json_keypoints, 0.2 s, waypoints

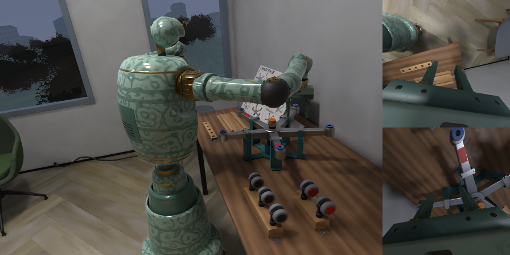R 427 -451 273, -2 -1 -100, -57 82 0, 63. L 444 436 302, 1 0 -100, 82 57 1, 42. Base. Camera -489 -1058 737, 49 77 -41, 81 -58 -13
{"right": {"points": [429.5, -450.3, 392.9, 450.3, -485.5, 272.7, 403.6, -417.4, 273.0]}, "left": {"points": [443.0, 436.6, 422.2, 469.4, 454.1, 302.4, 418.9, 418.7, 302.0]}, "base": [0.0, 0.0, 0.000]}

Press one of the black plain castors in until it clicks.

{"right": {"points": [387.0, -471.0, 402.2, 397.7, -511.1, 282.3, 360.4, -437.5, 282.7]}, "left": {"points": [442.5, 436.2, 422.5, 469.0, 453.8, 302.8, 418.5, 418.4, 302.3]}}
